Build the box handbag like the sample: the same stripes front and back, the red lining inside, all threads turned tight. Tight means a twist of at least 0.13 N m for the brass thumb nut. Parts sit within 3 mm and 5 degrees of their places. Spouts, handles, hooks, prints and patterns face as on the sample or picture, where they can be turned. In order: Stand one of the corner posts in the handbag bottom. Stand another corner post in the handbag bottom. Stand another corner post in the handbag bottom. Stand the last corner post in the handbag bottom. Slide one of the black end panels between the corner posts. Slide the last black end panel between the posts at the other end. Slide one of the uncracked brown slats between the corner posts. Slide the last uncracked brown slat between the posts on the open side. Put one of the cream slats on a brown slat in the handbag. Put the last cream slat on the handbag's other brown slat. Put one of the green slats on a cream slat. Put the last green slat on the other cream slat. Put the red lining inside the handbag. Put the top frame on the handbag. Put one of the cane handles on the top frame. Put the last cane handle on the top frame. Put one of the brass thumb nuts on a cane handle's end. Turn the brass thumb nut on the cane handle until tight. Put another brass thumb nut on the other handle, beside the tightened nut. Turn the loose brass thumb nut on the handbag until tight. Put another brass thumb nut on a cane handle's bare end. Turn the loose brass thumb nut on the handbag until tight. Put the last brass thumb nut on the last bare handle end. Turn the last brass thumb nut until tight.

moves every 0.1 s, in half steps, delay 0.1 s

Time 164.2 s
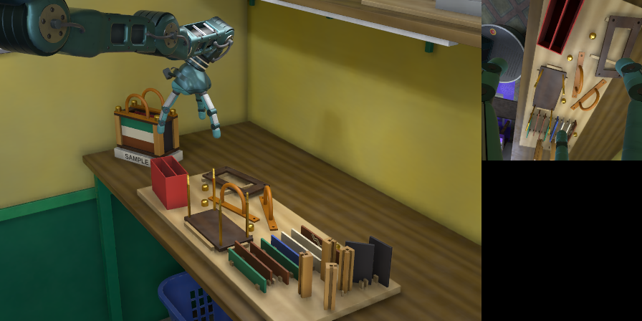C523 R467640634500600500596500529148t500416653i573542653m427542653e452570582

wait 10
R501502498500502500500t500506500i495497500m505497500
R507508494498506499500t500512500i490494500m510494500
R523516484495516497500t500511500i490494500m510494500
R540520478495524495500t500509500i491495500m509495500
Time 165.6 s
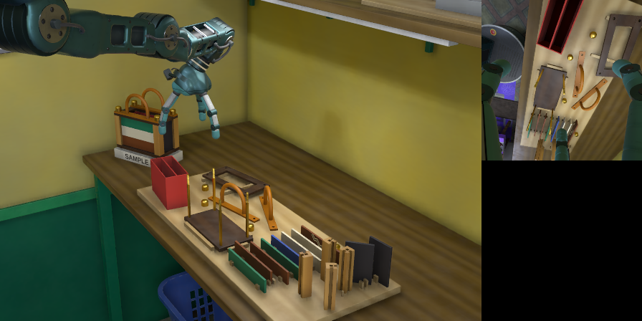C523 R468641633501600499597500526133t500425653i565538653m435538653e453571581

R554524470495530495500t500506500i491495500m509495500
R566524465496534493500t500505500i491495500m509495500
R568524460496536493500t500505500i491495500m509495500
R568520458499536494500t500507500i491495500m509495500
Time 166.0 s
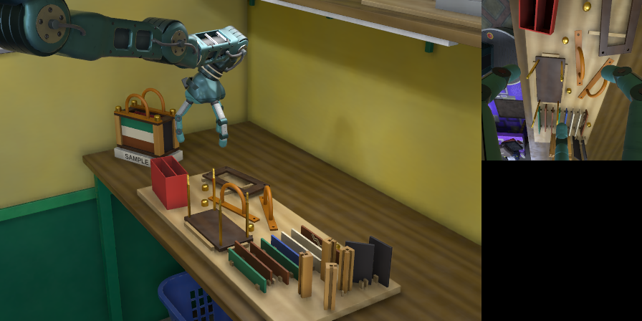C523 R480646626504600494600496503111t500433653i554531653m446531653e459577575

R568516458499536494500t500508500i490494500m510494500
R565516455499536494500t500508500i490494500m510494500
R565514453499536494500t500508500i490494500m510494500
R564514451499536496500t500508500i490494500m510494500
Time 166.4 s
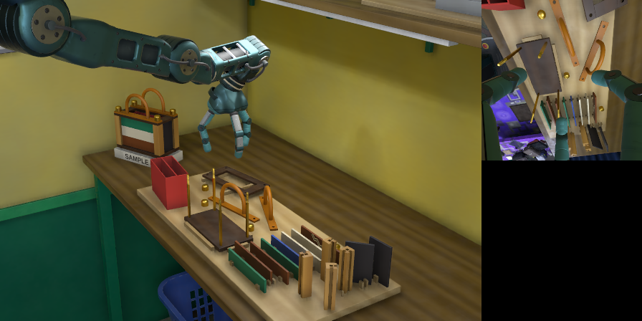C523 R495650616506599492597492476087t500443653i543525653m457525653e465584567

R563514447499536496500t500508500i489494500m511494500
R561514446499536496500t500509500i489494500m511494500
R558512442499534496500t500512500i489494500m511494500
R558510442501534496500t500512500i495497500m505497500
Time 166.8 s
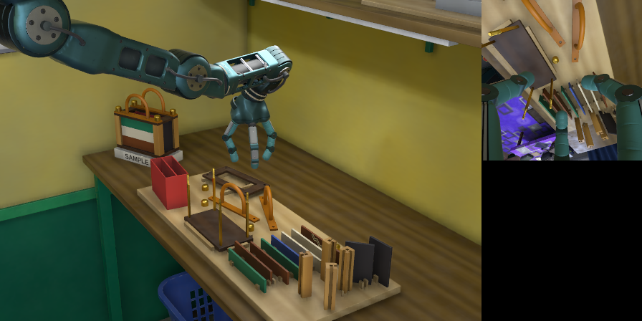C523 R508652605506599489587489451060t500454653i530517653m470517653e471588558

R555512439501536496500t500513499i496498499m504498499
R550512438501536498500t500503499i497498499m503498499
R548510435500536498500t500509497i486492495m514492495
R547508433501536498500t500502500i499500500m501500500
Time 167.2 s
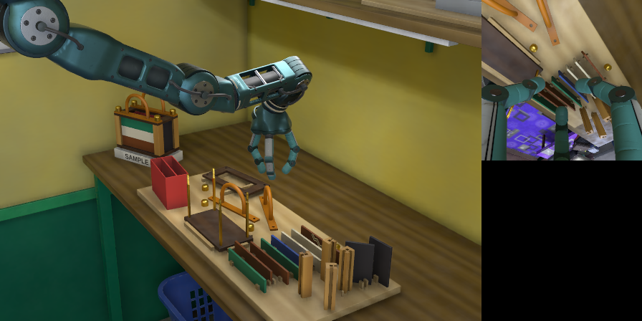C523 R520655592505599489571488430043t500466652i524514652m476514652e474593549

R545510431501536498500t500503501
R542510430501536498500t500502501
R540510428501538498500t500506498i493496497m507496497
R537508427501538498500t500515494i480489490m519489490
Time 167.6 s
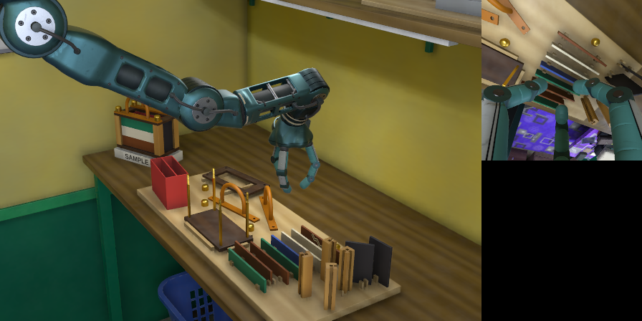C523 R529657577503599489549488414039t500471652i523513652m477513652e476598538

R535508425504536499500t500500501i502501501m498501501
R533508426504536499500m491505504
R530510422503538497500
R526508421503536497500
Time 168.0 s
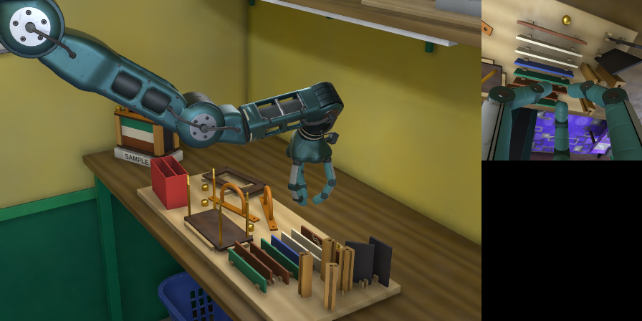C523 R536659560501600490523491403033t500473652i521512652m479512652e477602528

R522508422504536499500
R521508420504538499500i501501500
R519510419504538499500
R515512420506536499500
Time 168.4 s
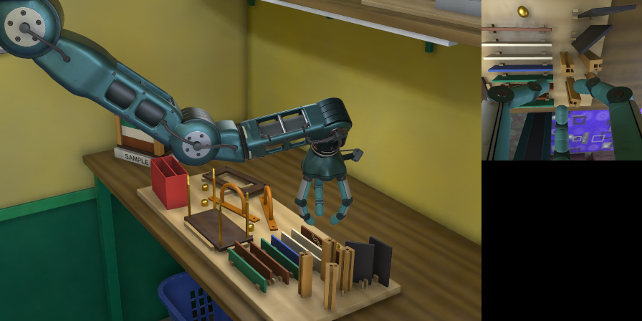C523 R541660543500600494495494400039t500472653i524514652m476514652e475606518

R513512420506536499500
R509514421506536499500
R505520431506532499500
R503522446503526497500
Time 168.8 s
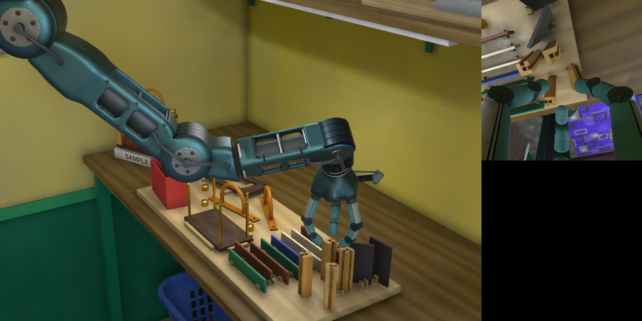C523 R544663526499600499468499405039t500472653i524514652m476514652e472610509

R502518467501516498500
R501512487
hold
R500502500
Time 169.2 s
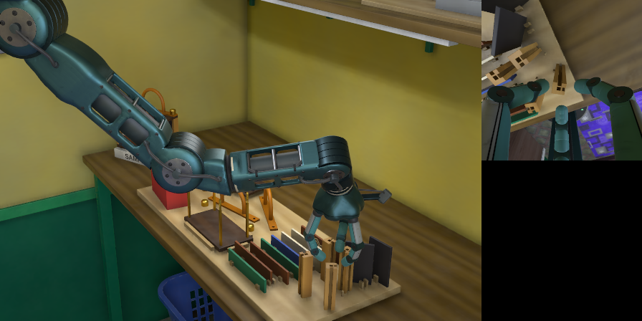C523 R544667520500600500459500409039t500472653i524514652m476514652e471611507

hold
hold
R498504500
R495510503500502500500
R493520506
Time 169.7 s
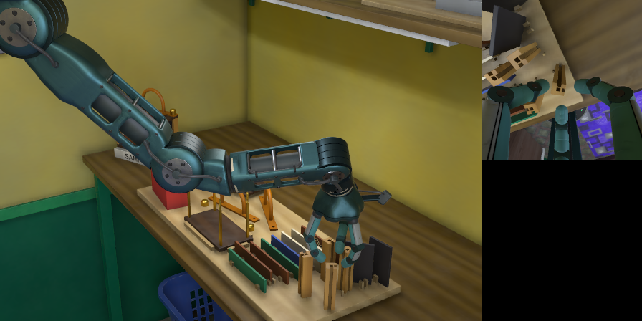C523 R544668520500600500459500409039t500472653i524514652m476514652e470612507

R495528505
R499534502
R500534500t500503500i498499500m502499500
R500524500t500506500i496498500m504498500
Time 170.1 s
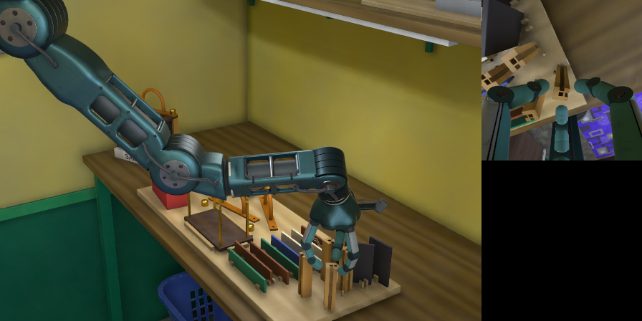C523 R543674521500600500458500409039t500472653i524514652m476514652e470612507

R500514500i496498500m504497500
Rt500506500i496498500m504497500
Rt500506500i496498500m504497500
Rt500505500i496498500m504497500
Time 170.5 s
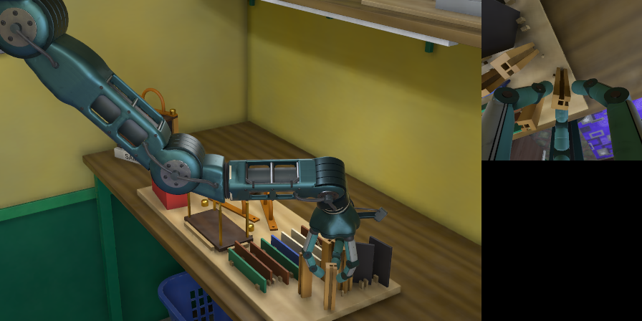C523 R543677521500600500458500409027t500479653i520512652m481511653e470612507

R500500500t500506500i496497500m505497500
Rt500503498i497498498m503498498
Rt500506497i493496496m507496496
Rt500509495i488493494m511494494
hold
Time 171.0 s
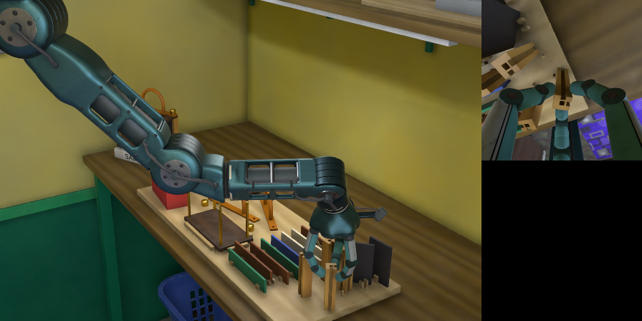C523 R543677521500600500458500409022t500482653i518511652m483510652e470612507

R500498500
R500486500
R500468500m511494495
R500436500i489494495
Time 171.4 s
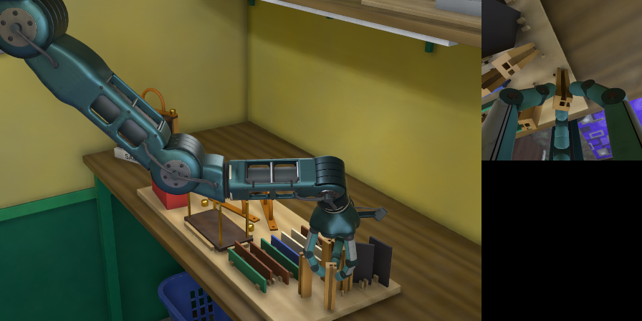C523 R543675521500600500459500409022t500483652i518510652m483510652e470612507

R498408500
R493394506
R487394516500498502500
R473402533500494502500
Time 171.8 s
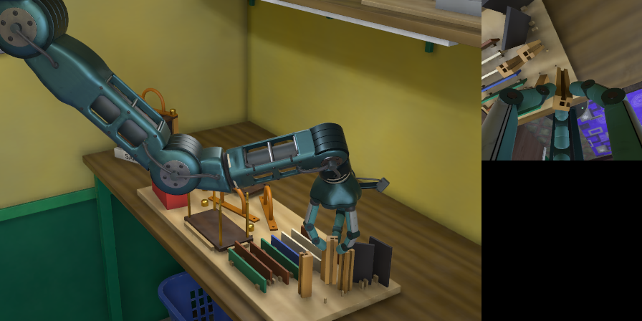C523 R542655522501600500459500409021t500483652i518510652m483510652e470612508

R461412549500490502500
R448428563499488502500
R441442570498486500500
R435466578500484500500
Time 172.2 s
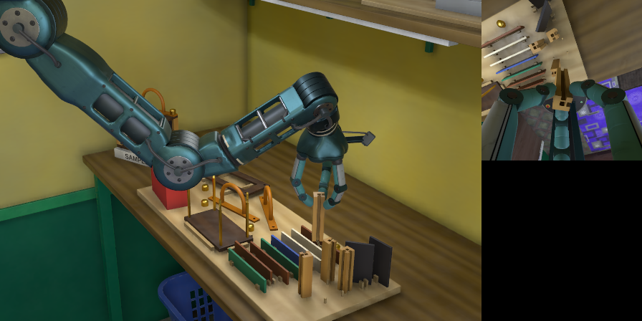C523 R533637533500600500465500406021t500483652i518510652m483510652e469613514

R430486583500484502500
R429498586500484502500
R429500586500484502500
R428500584500484502500
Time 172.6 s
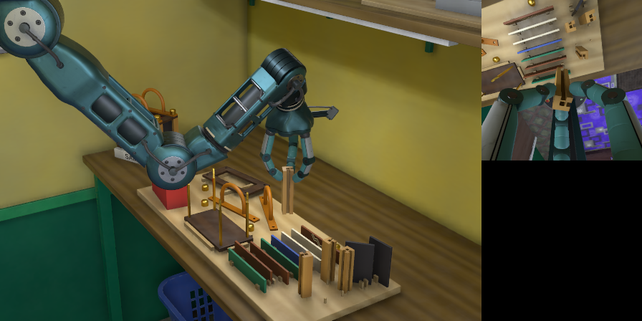C523 R518634551501600500477500403021t500483652i518510652m483510652e462617523

R428500584500484502500
R427500586500484500500
R429500586500484500500
R428500584500484502500
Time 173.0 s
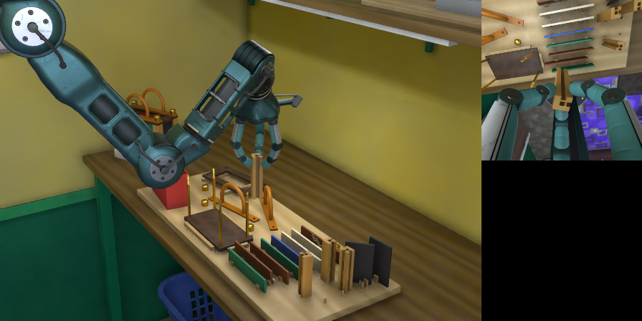C523 R503634569501600499489499401021t500483652i518510652m483510652e455620532

R428500584502484501500t500507497i489494495
R429500586502482500500i489494495
R429498586500484500500i489495495m512495495
R428498584500484502500i489495495m512495495
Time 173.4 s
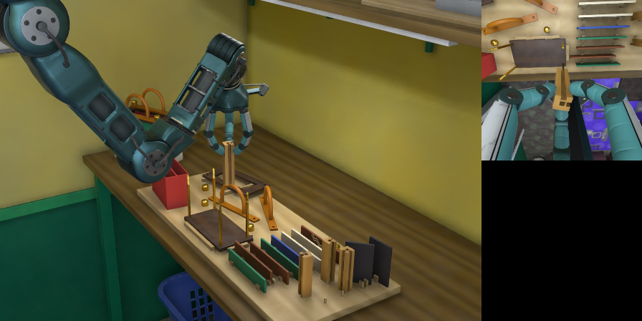C523 R487634588501600499501499400021t500483652i518510652m483510652e448620541

R428500584500484502500i488495495m512495495
R430500583502484500500i488495495m512495495
R432500581502484500500i488495495m512495495
R444506565502488500500i488495495m512495494
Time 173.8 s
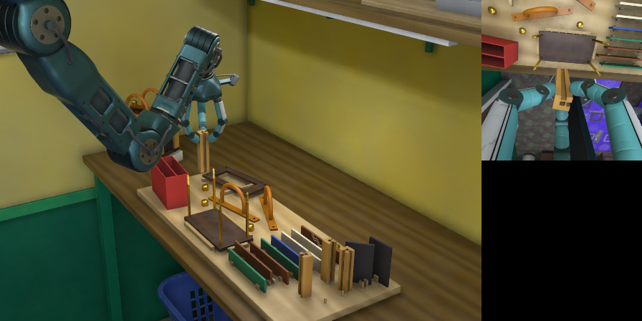C523 R472634606500600499513499401021t500483652i518510652m483510652e442619550

R462514545500492500500i488495495m512495494
R481518521i488495495m512495494
R496518507i488495495m511495495
Ri488495495m511495495
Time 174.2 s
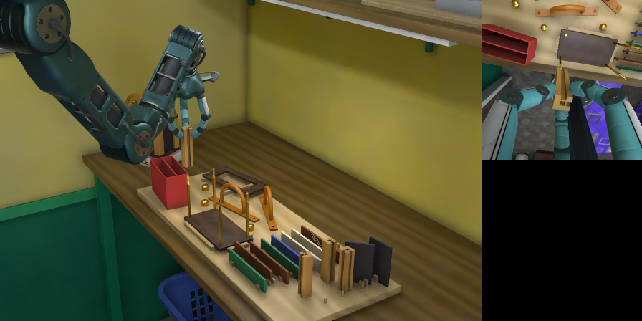C523 R464637614501600499518499402021t500483652i518510652m483510652e439619552

R501504498i488495495m511495495
Ri488495495m512495495
Ri488495495m512495495
R500500500500498500500i488495495m512495495
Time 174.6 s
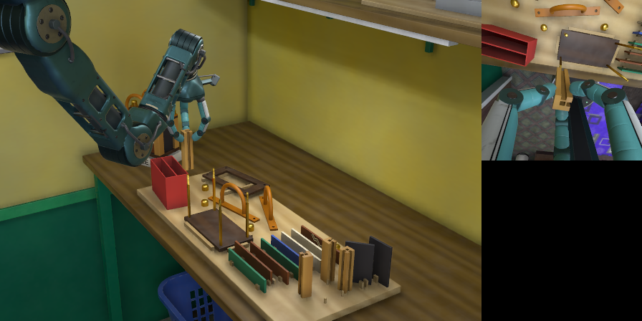C523 R465638614500600500518499402021t500483652i518510652m483510652e439619552

R499504502500496500500i488495494m512495494
R497508503498494500500i488495494m512495494
R497510503i488495495m512495494
R499510502i488495495m512495494
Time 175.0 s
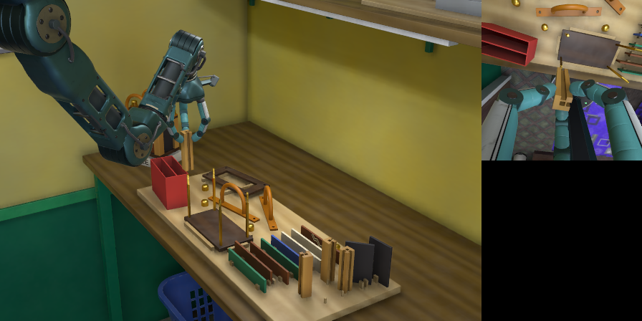C523 R464639614500600499521499402021t500483652i518510652m483510652e439619552

R500510500i488495495m512495494
R500510498i488495495m512495495
R500510500i488495495m512496495
R500510500i488495495m512496495
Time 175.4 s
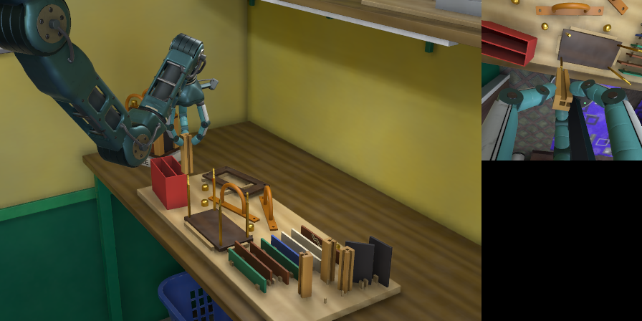C523 R464642614500600499521499402021t500483652i518510652m483510652e438619551

R500510500i488495494m512495494
R500510500i488495494m512495494
R500510500i488495495m512496494
R500510498i488495495m512496494
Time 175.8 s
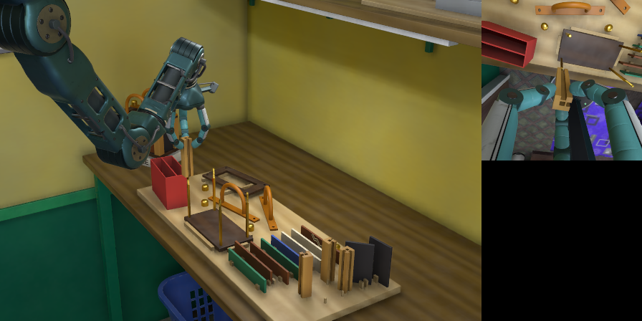C523 R464644615500600499521499402021t500483652i518510652m483510652e438620550

Ri488495495m512496495
Ri488495495m512496495
Ri488495495m512496495
Ri488495495m512496495
Ri488495495m512496495
R500504500i488495495m512496494
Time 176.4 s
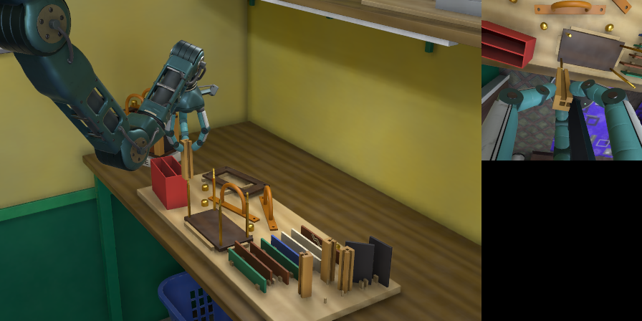C523 R464645614500600499521499402021t500483652i518510652m483510652e437620550

R500512500i488495495m512496494
R500528500500498500500i488495495m512496495
R500544500i488495495m512496495
R500558500i488495495m512496495
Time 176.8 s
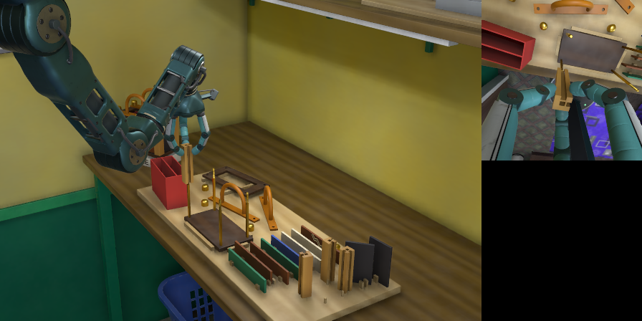C523 R464651615500600499522499402021t500483652i518510652m483510652e436622548

R500564500i488495495m512496495
R500566500i488495495m512496495
R500568500i488495495m512496495
R500562500i488495495m512496495
